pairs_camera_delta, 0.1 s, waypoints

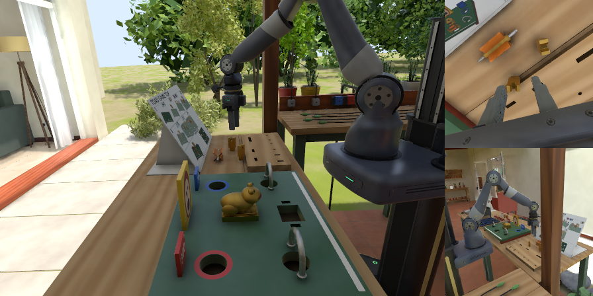R 45 -87 1000, 5 94 33, 37 -33 87, 41. Base. Camera 393, -5 -94 -34

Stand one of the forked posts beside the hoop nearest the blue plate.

position x=-8 y=-2 z=+67 rotation rx=+0.3 ry=+0.2 rz=+0.0 | base forward=+0 left=+0 turn_left=+0.0
